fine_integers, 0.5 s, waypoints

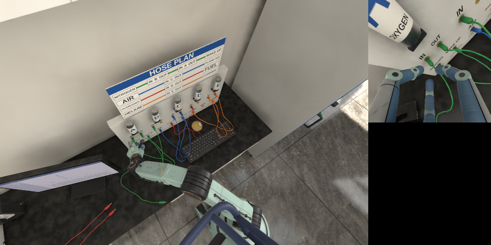R 635 307 214, 78 -11 -62, -63 -19 -76, 28, tips 0 -22 147, 19 11 147, -19 11 146. Base. Camera 168 242 1216, 39 -26 -89, -53 -85 1
63502,30656,21388,-18582,16201,-10015,2783,0,-2200,14656,1912,1082,14700,-1888,1085,14640,0,0,0

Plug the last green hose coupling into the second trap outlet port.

60001,31046,22865,-17021,18399,-10660,2831,0,-2211,14656,1930,1080,14696,-1956,1105,14650,-3,-2,0
